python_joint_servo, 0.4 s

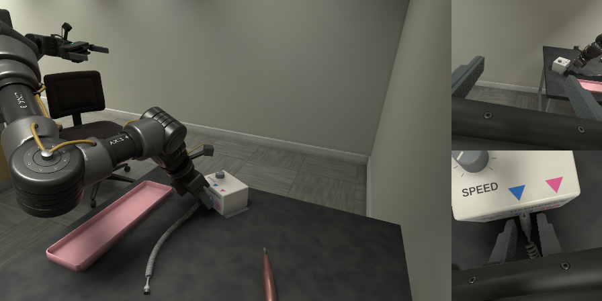R joints -39 57 41 116 -67 -36 -82, 334 -619 28, 45 -22 -86, -32 -95 7, 28. L joints 47 38 -30 127 -47 -2 -107, 491 55 349, 28 -96 -7, -95 -27 -14, 110. Torso joints 704. Camera -221 -1059 493, 76 52 -40, 57 -82 4
right.servo_j([-0.687, 1.000, 0.711, 2.033, -1.163, -0.635, -1.434])
right.gripper.move(0.028)
left.servo_j([0.823, 0.656, -0.515, 2.219, -0.814, -0.037, -1.875])
left.gripper.move(0.110)
torso.move(0.704)

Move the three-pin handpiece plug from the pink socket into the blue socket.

right.servo_j([-0.879, 1.029, 0.939, 2.204, -1.275, -0.570, -1.247])
right.gripper.move(0.068)
left.servo_j([0.824, 0.656, -0.515, 2.219, -0.814, -0.037, -1.874])
